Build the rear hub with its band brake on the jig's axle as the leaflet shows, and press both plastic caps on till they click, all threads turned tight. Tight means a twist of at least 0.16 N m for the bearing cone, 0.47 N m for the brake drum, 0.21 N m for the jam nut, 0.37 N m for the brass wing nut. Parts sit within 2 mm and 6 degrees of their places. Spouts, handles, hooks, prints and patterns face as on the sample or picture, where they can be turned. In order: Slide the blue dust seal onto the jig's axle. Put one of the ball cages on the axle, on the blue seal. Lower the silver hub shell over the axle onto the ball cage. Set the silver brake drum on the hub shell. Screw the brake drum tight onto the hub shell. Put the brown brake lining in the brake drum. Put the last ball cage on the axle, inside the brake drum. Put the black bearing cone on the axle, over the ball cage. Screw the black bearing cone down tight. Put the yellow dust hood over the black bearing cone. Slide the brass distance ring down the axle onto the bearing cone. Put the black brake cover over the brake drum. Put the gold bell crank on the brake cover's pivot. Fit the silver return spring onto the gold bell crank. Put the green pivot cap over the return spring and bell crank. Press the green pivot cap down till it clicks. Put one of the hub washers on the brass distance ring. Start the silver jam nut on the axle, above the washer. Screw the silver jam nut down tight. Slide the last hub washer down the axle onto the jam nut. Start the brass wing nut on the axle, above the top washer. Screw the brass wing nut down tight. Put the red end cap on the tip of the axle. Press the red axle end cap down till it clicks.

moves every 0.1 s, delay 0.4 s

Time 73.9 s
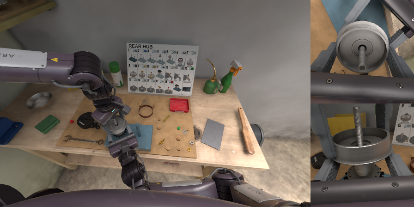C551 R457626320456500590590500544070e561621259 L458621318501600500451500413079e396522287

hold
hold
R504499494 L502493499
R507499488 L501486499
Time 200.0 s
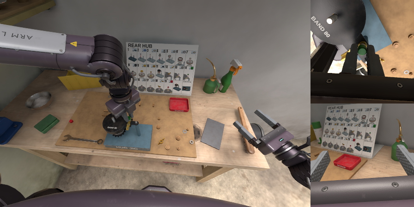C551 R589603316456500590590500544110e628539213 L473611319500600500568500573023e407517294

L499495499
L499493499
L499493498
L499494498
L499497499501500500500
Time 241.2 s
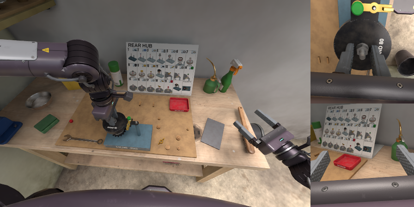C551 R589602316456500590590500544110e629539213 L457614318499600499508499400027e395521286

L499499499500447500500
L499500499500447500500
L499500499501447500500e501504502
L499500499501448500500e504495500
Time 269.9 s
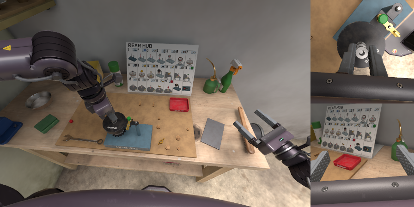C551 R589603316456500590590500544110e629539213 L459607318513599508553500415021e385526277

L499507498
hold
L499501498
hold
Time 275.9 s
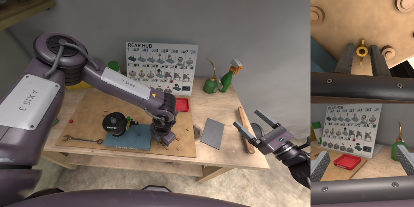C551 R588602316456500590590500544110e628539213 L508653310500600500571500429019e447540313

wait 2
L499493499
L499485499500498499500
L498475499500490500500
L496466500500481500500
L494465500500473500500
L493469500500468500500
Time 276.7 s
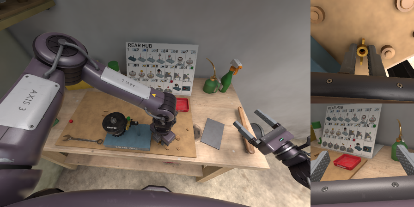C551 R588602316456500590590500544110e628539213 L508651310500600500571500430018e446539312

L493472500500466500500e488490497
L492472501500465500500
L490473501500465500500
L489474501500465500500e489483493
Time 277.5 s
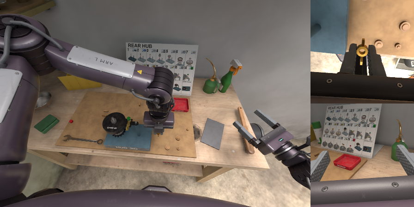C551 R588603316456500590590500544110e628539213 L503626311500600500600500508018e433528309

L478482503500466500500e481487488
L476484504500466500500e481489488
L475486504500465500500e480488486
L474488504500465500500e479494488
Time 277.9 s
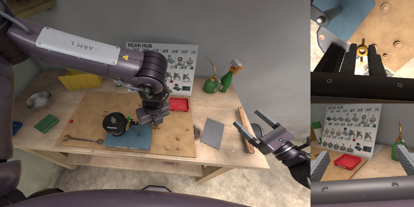C551 R588603316456500590590500544110e628539213 L496615313500600500582500557018e426519304

L473490504500465500500e478500489
L472492505500465500500e480495486
L471494505500465500500e481496486
L472495504500466500500e479502488
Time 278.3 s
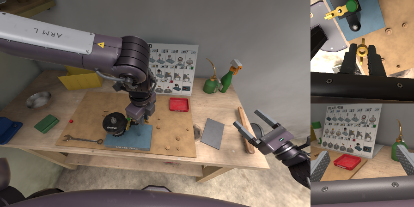C551 R589603316456500590590500544110e628539213 L486608315500600500542500591018e416515298

L469497504500470500500e478507488
L468498505500476500500e480503486
L474498504500485500500e487498487
L484499502500494500500e494497492
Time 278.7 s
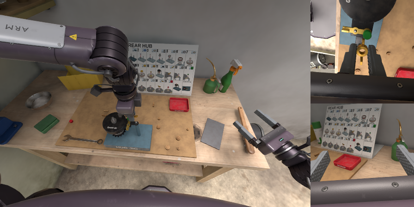C551 R589603316456500590590500544110e628539213 L475605317500600500489500599018e406515291

L492500501e499498497
hold
hold
hold
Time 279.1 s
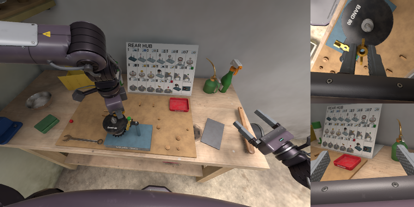C551 R589603316456500590590500544110e629539213 L463604320500600500460500591018e399515286

L495500497
L492501496
L490501495
L490501495
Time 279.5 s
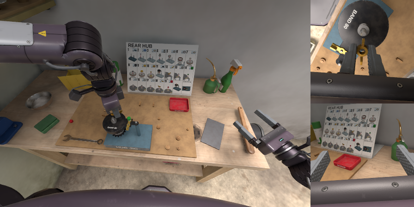C551 R589603316456500590590500544110e628539213 L462604320500600500459500591018e399514285

L492502496
L493503496
L495503497
L498504499
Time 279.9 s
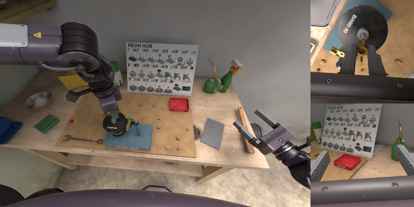C551 R589603316456500590590500544110e629539213 L459605319500600500460500591018e396516283

L499505499
L499505499
L499506499
L499507498
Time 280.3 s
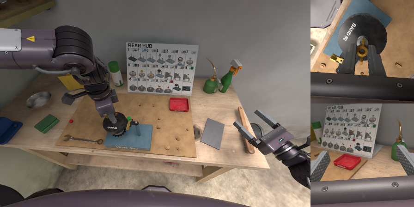C551 R589603316456500590590500544110e629539213 L457606318500600500460500591018e394517283

L499506499
L499505499
L499503499
hold
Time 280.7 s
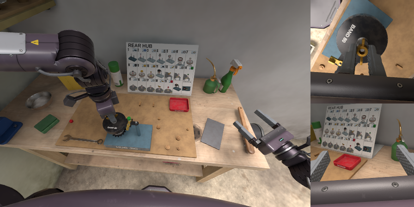C551 R589603316456500590590500544110e629539213 L457609318500600500460500591018e394518284

L499500499
hold
L499500499500502500500
L499500499500514500500
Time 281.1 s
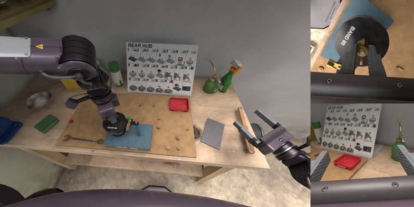C551 R589603316456500590590500544110e629539213 L457611318500600500460500591018e395519284

L499500499500527500500e504495500
L499500499500539500500
L499500499500547500500
L499500499500550500500e504493499
L499500499500550500500
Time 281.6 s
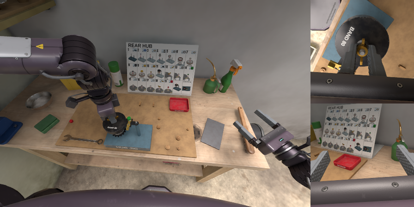C551 R589603316456500590590500544110e629539213 L457611318500600500473500596018e395518284

L499500499500550500500
L499500499500550500500e500502502
L499500499500550500500
L499500499500550499500
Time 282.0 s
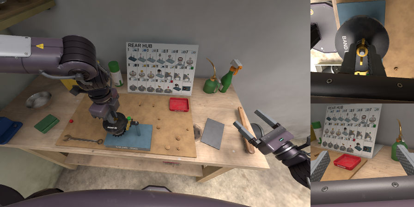C551 R589603316456500590590500544110e629539213 L457611318500600500542500591018e396515283

L499500499500551499500
L499500499500551500500
L499500499500550500500e499503502
L499500499500550499500
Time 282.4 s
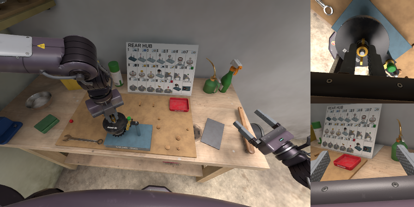C551 R589603316456500590590500544110e629539213 L457611318500600500593500537018e396515284

L499500499500551499500
L499500499500551500500
L499500499500550500500e500502502
L499500499500550499500
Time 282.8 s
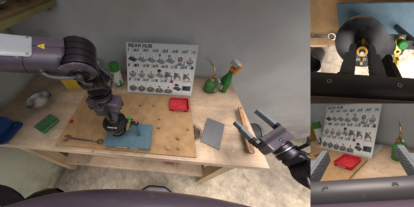C551 R589603316456500590590500544110e629539213 L457611318500600500593500463018e396516284

L499500499500550499500
L499500499500550500500
L499500499500551500500e501502502
L499500499500551500500
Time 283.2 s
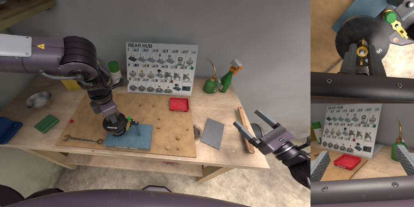C551 R589603316456500590590500544110e629539213 L457611318500600500541500409018e396516284

L499500499500550500500
L499500499500548500500
L499500499500540500500
L499500499500530500535
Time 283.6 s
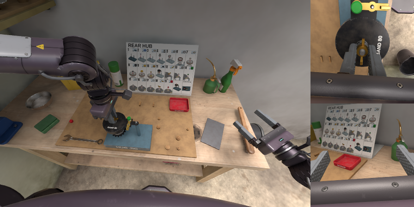C551 R589603316456500590590500544110e629539213 L457611318500600500467500406018e396516283

L499500499500517500500
hold
hold
L499500499500500500500
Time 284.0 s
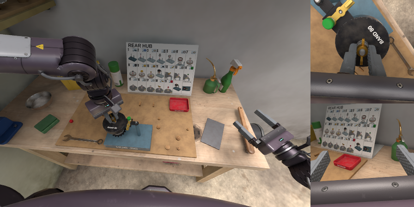C551 R589603316456500590590500544110e629539213 L457611318500600500416500445018e396515283

hold
hold
hold
hold
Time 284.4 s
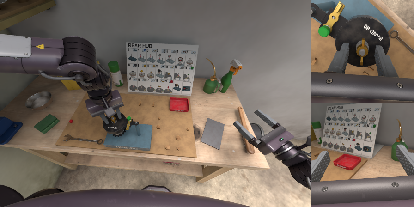C551 R589603316456500590590500544110e629539213 L457611318500600500411500454053e396515283

L499499499500486500500
L499499499500471500500e501501501
L499500499500460500500
L499500499500453500500
L499500499500451500500
L499499499500450500500e499503502
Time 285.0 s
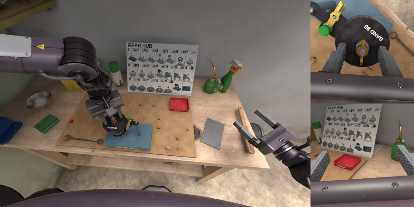C551 R589603316456500590590500544110e629539213 L457611318500600500419500441053e396515283

L499499499500450500500
L499500499500450500500
L499500498500450500500
L499500498500450500500e499503501
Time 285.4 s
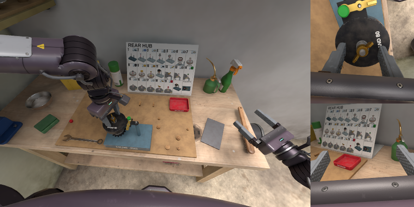C551 R589602316456500590590500544110e629539213 L457611318500600500476500403053e395517284

L499499499501450500500
L499499499501450500500
L499500499500450500500
L499500499500450500500e500503503
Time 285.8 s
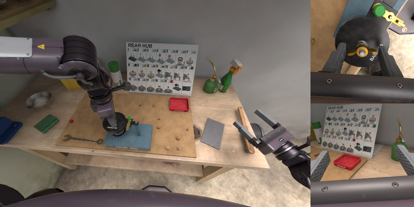C551 R589603316456500590590500544110e629539213 L457611318500600499550499413053e394520285

L499500499500450500500
L499500499500449500500
L499500499500449500500e502498500
L499499499500450500500e504493499
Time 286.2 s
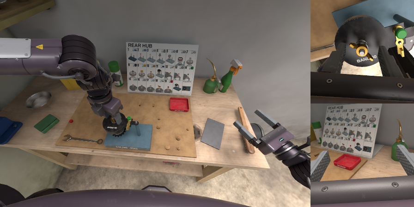C551 R589602316456500590590500544110e629539213 L457611318500600500596500471053e394522285

L499499499500450500500
L499500499500450500500e499501501
L499500499500450500500
L499499499500450500500
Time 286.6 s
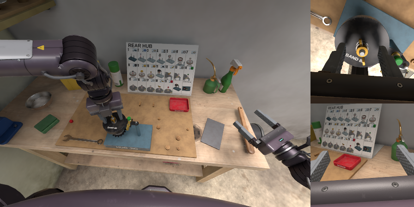C551 R589603316456500590590500544110e629539213 L457611318500600500589500546053e394521285

L499499499500450500500e502496500
L499500499500450500500e503492499
L499500498500450500500
L499500498500450500500
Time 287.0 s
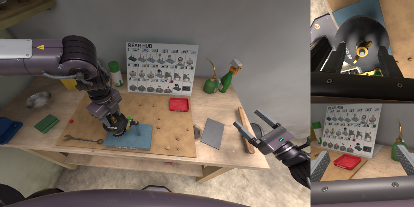C551 R589603316456500590590500544110e629539213 L457611318500600500533500594053e393523286

L499499499500450500500e500502501
L499499500500450500500e503496500
L499500499500450500500e503494499
L499500499500451500500
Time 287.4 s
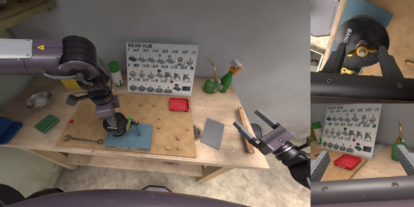C551 R589603316456500590590500544110e629539213 L457612318500600500459500591053e393523286

L499499499500459500500
L499499499500471500460
L499500499500484500460
L499500499500494500460e501499501
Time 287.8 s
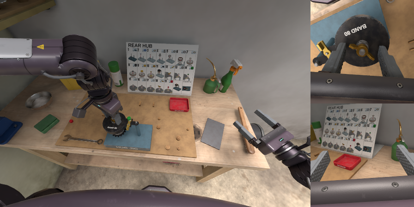C551 R589603316456500590590500544110e629539213 L457611318500600500407500538053e394522285

hold
hold
L499500499500501500471
hold
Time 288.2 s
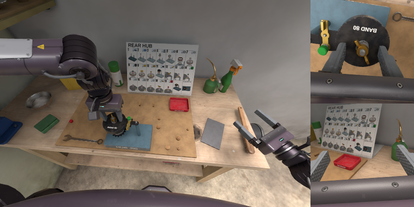C551 R589602316456500590590500544110e629539213 L457611318500600500400500501053e394523286

hold
hold
L499500499500514499492
L499500499500529499500e501496499
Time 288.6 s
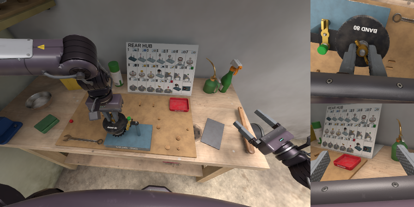C551 R589603316456500590590500544110e629539213 L457611318500600499400500502018e394522286

L499500499500540500500
L499500499500546500500
L499500499500549500500e502495499
L499500499500550499500
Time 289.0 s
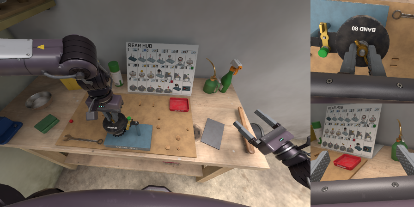C551 R589603316456500590590500544110e629539213 L457611318500600500403500523018e394522286

L499500499500550499500
L499500499500550499500e503494498
L499500499500551500500
L499500499500551500500
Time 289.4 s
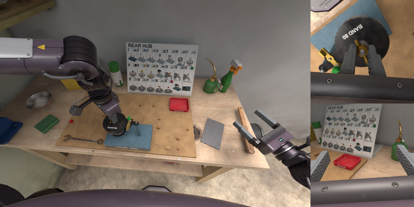C551 R589603316456500590590500544110e629539213 L457611318500600500442500582018e394520285

L499500499500550500500e503495500
L499500499500550500500
L499500499500550500500e503494499
L499500499500550500500
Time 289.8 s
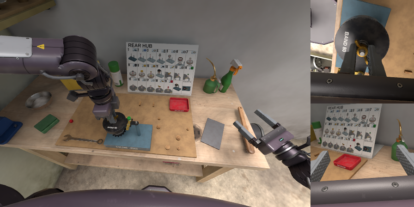C551 R589603316456500590590500544110e629539213 L457611318500600500515500599018e395518284

L499500499500550500500e500502501
L499500499500550500500
L499500499500551500500
L499500499500551500500
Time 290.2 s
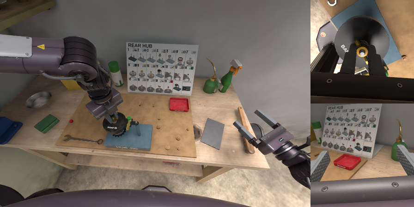C551 R589603316456500590590500544110e629539213 L457611318500600500579500562018e396515283

L499500499500550500500
L499500499500550500500e500503503
L499500499500550500500
L499500499500550500500
